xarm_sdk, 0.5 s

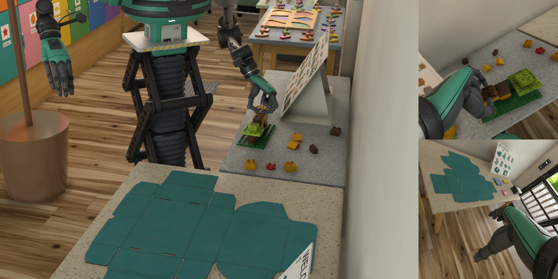R 330 -461 266, 0 0 -100, 100 0 0, 96, tips 15 -12 123, 21 106 124, 4 106 125, -13 107 122, -28 104 102. L 360 200 72, 18 -21 -96, -72 -70 2, 17, tips 16 -23 107, 17 -65 108, 7 -45 63, -11 -43 56, -22 -42 51. Base. Camera 1891 -763 843, -81 40 -44, 44 90 2
right.set_servo_cartesian([329.6, -460.7, 266.4, 180.0, -0.1, 90.0])
right.set_gripper_position(850)
right.move_thumb(14.9, -12.0, 123.1)
right.move_index(21.1, 105.6, 124.2)
right.move_middle(3.9, 106.3, 125.3)
right.move_ring(-12.6, 106.7, 121.6)
right.move_little(-28.2, 104.4, 102.2)
left.set_servo_cartesian([360.2, 200.1, 71.6, 179.0, -16.4, -45.5])
left.set_gripper_position(149)
left.move_thumb(15.7, -23.2, 106.6)
left.move_index(17.4, -65.3, 108.2)
left.move_middle(6.5, -44.7, 62.6)
left.move_ring(-10.5, -42.9, 55.9)
left.move_little(-21.9, -41.5, 50.8)
base.move(0.0, 0.0, 0.0)

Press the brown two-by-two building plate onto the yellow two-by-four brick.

right.set_servo_cartesian([329.9, -460.5, 266.4, 180.0, -0.1, 90.0])
left.set_servo_cartesian([361.5, 198.9, 74.9, 179.1, -16.1, -43.6])
left.set_gripper_position(16)
left.move_thumb(15.9, -30.3, 103.7)
left.move_index(19.4, -54.8, 103.7)
left.move_middle(6.5, -44.7, 62.5)
left.move_ring(-10.8, -43.1, 55.4)
left.move_little(-21.4, -41.5, 50.9)
base.move(0.0, 0.1, 0.0)
